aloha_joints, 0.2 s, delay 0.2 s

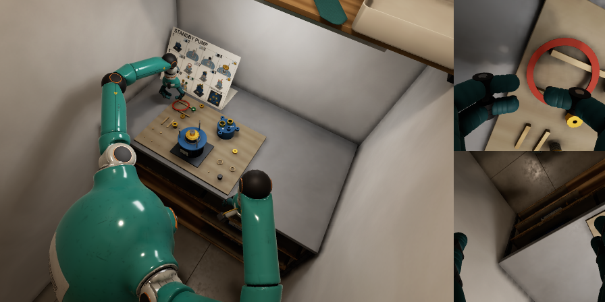R joints -5 140 77 104 -39 104 154, 325 -180 358, 0 0 -100, 0 100 0, 126, tips 0 -75 146, 12 74 147, -12 74 147. L joints 87 102 -78 66 -70 79 -56, 452 645 62, 1 -1 -100, 76 -65 1, 22, tips 0 22 129, 12 -17 130, -12 -17 130. Torso joints 400. Base. Camera 72 -377 1145, 36 45 -82, 87 -49 11
[1.524, 1.776, -1.368, 1.149, -1.219, 1.385, -0.983, 0.17, 0.000, 0.022, 0.129, 0.012, -0.017, 0.130, -0.012, -0.017, 0.130, -0.094, 2.448, 1.335, 1.815, -0.676, 1.812, 2.690, 1.00, 0.000, -0.075, 0.146, 0.012, 0.074, 0.147, -0.012, 0.074, 0.147, 0.400, 0.000, 0.000, 0.000]

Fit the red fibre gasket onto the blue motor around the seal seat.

[1.538, 1.756, -1.490, 1.159, -1.175, 1.282, -0.989, 0.16, 0.000, 0.019, 0.129, 0.012, -0.018, 0.130, -0.012, -0.017, 0.131, -0.093, 2.448, 1.336, 1.815, -0.675, 1.813, 2.690, 1.00, 0.000, -0.075, 0.146, 0.012, 0.074, 0.147, -0.012, 0.074, 0.147, 0.400, 0.000, 0.000, 0.000]
